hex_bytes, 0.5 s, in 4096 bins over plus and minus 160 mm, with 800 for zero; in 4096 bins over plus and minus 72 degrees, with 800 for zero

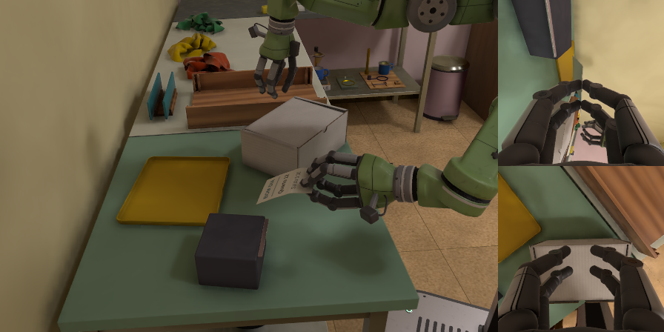R 41 444 1053, -12 99 10, 62 0 78, 28, tips 18 -22 147, 18 22 146, -18 22 147, -18 -21 146. L 89 461 664, -87 21 44, -23 -97 0, 0, tips 19 7 146, 18 -5 145, -18 -5 146, -18 6 146. Base. Camera 615, -3 54 84, 100 5 0

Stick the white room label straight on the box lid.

805805804800800800C748008008008008008008008008008008008002DC7E16FD7AB6E67F0FFF800800800800800800800800800800800800800800800
